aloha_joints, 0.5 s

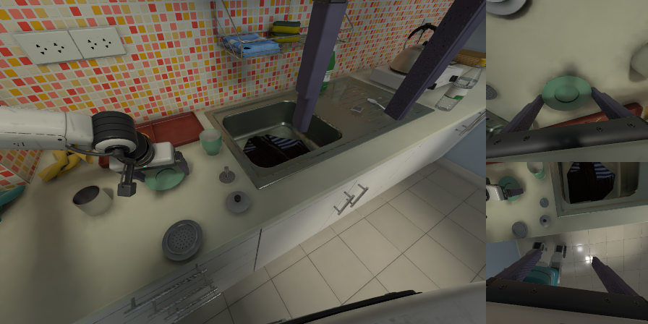R joints 154 43 -112 107 -40 102 -120, 318 -194 315, 0 0 -100, 0 -100 0, 128. L joints 114 31 -126 108 -104 56 -98, 540 151 18, 42 1 -91, -1 100 0, 119. Torso joints 362. Base. Head -12 46. Camera 149 -16 432, 68 -14 -72, -20 -98 0
[1.985, 0.544, -2.203, 1.877, -1.818, 0.974, -1.712, 0.93, 2.687, 0.753, -1.948, 1.865, -0.704, 1.774, -2.095, 1.00, 0.362, 0.000, 0.000, 0.000, -0.202, 0.800]

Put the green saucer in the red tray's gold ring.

[2.014, 0.548, -2.199, 1.883, -1.787, 0.984, -1.727, 0.89, 2.688, 0.753, -1.947, 1.865, -0.703, 1.774, -2.094, 1.00, 0.362, 0.000, 0.000, 0.000, -0.203, 0.798]
